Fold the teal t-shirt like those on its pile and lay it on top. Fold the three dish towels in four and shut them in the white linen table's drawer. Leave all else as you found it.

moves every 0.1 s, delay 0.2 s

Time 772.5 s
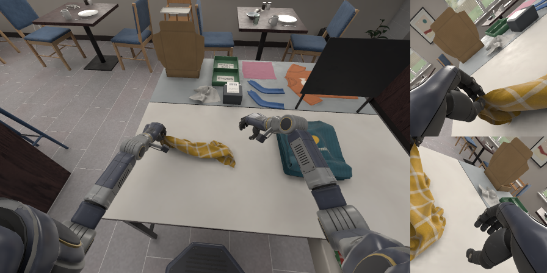C553 R545651374489598516442480579042t515518624i521575626m504576625r487576622l472578609e585618272 L448664377507593537483538409000t516456622i521443625m505445625r488449622l472447609e416625260 E505552

R494503507
hold
R501499498501500500500
hold
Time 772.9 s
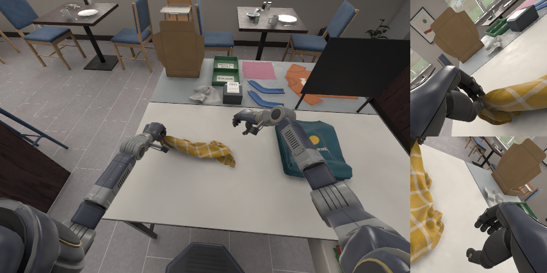C553 R541654381489599513436483575042t515519624i521575625m504575625r487576622l472578609e583612281 L448664377507593537483538409000t516456622i521443625m505445625r488449622l472447609e416625259 E505552

hold
hold
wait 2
R501500499
hold
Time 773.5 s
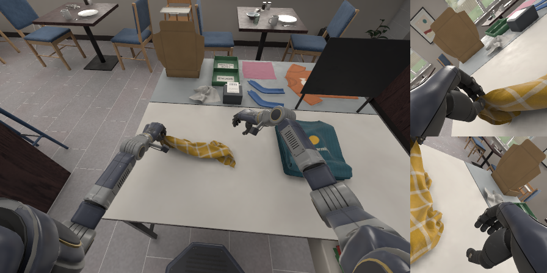C553 R541654381489598513436483575042t515518624i521575625m504575625r487576622l472578609e583612281 L448664377507593537483538409000t516456622i521443625m505445625r488449622l472447609e416625259 E505552

hold
hold
R499499493499503500500t500501500i500499500r500499500l500499500
R497500486498507500500t500499500r500498500l500498500
R496503479498511499500t500505500i500497500m500499500
